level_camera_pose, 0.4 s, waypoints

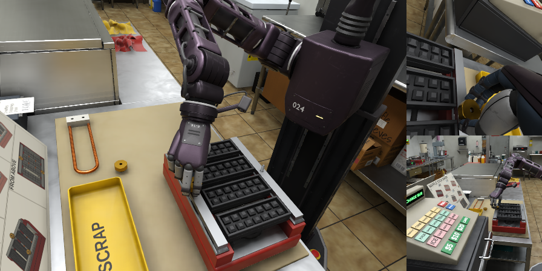R 23 371 350, 0 100 1, -16 1 -99, 21, tips 12 22 104, 20 57 106, 5 55 105, -8 34 50, -18 34 45. Base. Camera 484, 7 60 80, 99 -11 0
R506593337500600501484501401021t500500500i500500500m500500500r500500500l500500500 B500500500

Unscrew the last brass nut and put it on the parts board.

R506593337500600501558501419008t501504499i499494499m501499500r499501498l500501499
